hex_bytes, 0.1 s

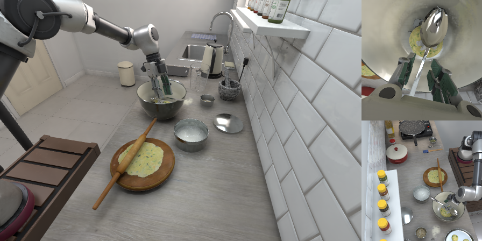R -61 397 695, 28 92 -25, 71 -2 70, 40. Camera 515, 3 63 78, 100 -5 0

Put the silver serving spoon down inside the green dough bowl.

7C98016FA80080080048F
